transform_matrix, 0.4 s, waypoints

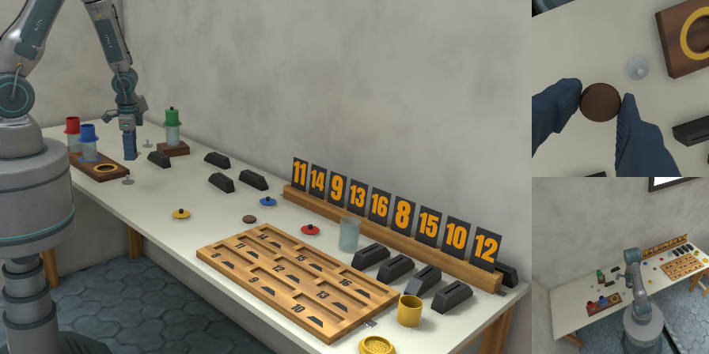R 388 7 133, 7 11 -99, 50 86 13, 42. Base. Camera -262 -1631 740, 55 75 -37, 81 -58 3
matrix: -0.865 0.497 0.073 0.388 0.502 0.858 0.110 0.007 -0.008 0.132 -0.991 0.133; gripper: 0.042
base: 0.000 0.000 0.000

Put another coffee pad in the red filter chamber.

matrix: -0.866 0.495 0.073 0.380 0.501 0.857 0.121 0.152 -0.003 0.141 -0.990 0.168; gripper: 0.039
